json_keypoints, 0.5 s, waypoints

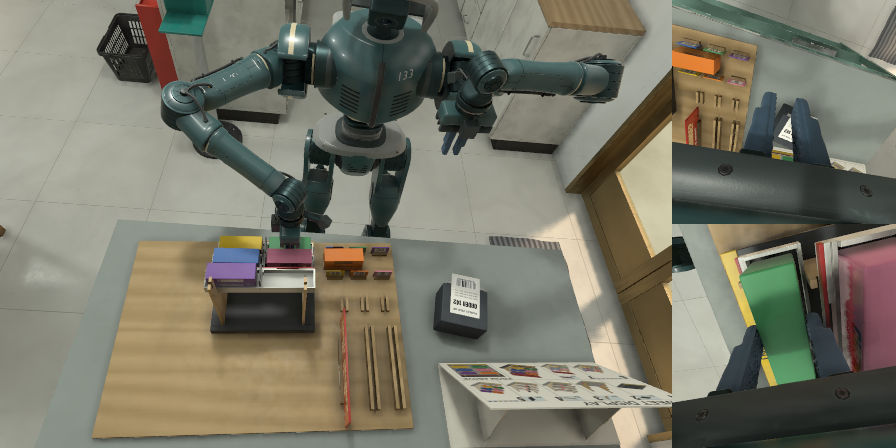R 427 -188 120, 0 0 -100, 100 8 0, 40. L 300 168 385, -1 -1 -100, -8 100 -1, 16. Base. Camera 984 -133 1086, -54 5 -84, -3 100 9
{"right": {"points": [427.3, -187.7, 240.0, 397.3, -190.2, 120.0, 457.1, -185.4, 120.0]}, "left": {"points": [300.6, 169.4, 505.3, 298.5, 186.2, 385.1, 301.5, 150.6, 385.4]}, "base": [0.0, 0.0, 0.000]}

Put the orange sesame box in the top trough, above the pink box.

{"right": {"points": [427.3, -187.6, 258.4, 395.7, -190.3, 138.4, 458.8, -185.3, 138.4]}}
